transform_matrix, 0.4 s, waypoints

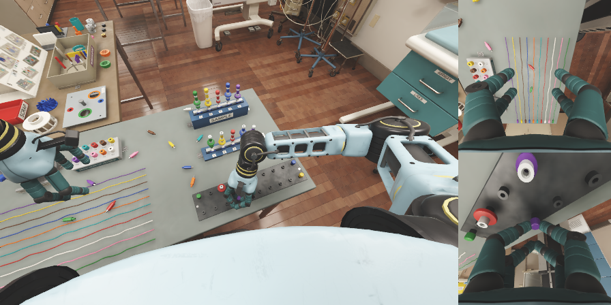R 249 -61 40, -38 22 -90, -52 -85 1, 8, tips 19 -11 129, 19 13 130, -19 5 130, -19 -5 130. L 314 304 253, 0 -1 -100, -98 -19 0, 61, tips 18 38 131, 19 -39 131, -19 -38 131, -19 38 131. Base. Head -10 60. Camera 118 -10 608, 49 -9 -87, -17 -99 0
right matrix: 0.765 -0.522 -0.377 0.249 -0.471 -0.853 0.224 -0.061 -0.438 0.006 -0.899 0.040; gripper: 0.008; thumb: 0.019 -0.011 0.129; index: 0.019 0.013 0.130; middle: -0.019 0.005 0.130; ring: -0.019 -0.005 0.130
left matrix: 0.185 -0.983 0.000 0.314 -0.983 -0.185 -0.005 0.304 0.005 0.001 -1.000 0.253; gripper: 0.061; thumb: 0.018 0.038 0.131; index: 0.019 -0.039 0.131; middle: -0.019 -0.038 0.131; ring: -0.019 0.038 0.131
base: 0.000 0.000 0.000
head: -0.173 1.050

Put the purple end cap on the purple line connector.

right matrix: 0.786 -0.482 -0.386 0.273 -0.436 -0.876 0.207 -0.076 -0.438 0.006 -0.899 0.097; gripper: 0.000; thumb: 0.019 0.013 0.115; index: 0.019 -0.025 0.103; middle: -0.019 -0.031 0.101; ring: -0.019 0.030 0.101
left matrix: 0.185 -0.983 0.000 0.314 -0.983 -0.185 -0.006 0.304 0.006 0.001 -1.000 0.253; index: 0.019 -0.038 0.131; middle: -0.019 -0.039 0.131
